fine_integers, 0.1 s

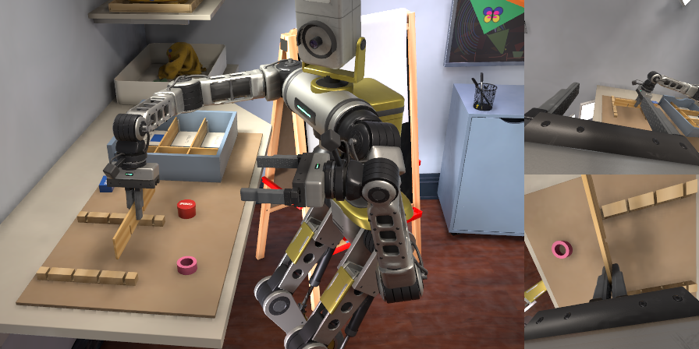R 547 7 118, 8 16 -98, 88 -47 -1, 4. L 380 377 369, 83 -55 -7, -56 -83 -1, 110. Base. Camera 688 1212 859, -31 -82 -48, -93 36 -1
54654,679,11785,-26023,-15669,-2231,443,37986,37713,36887,19588,-6003,18294,11000,0,0,0

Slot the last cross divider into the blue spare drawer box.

54605,556,11773,-25988,-15728,-2234,44,37976,37706,36896,19588,-6005,18296,11000,1,1,4
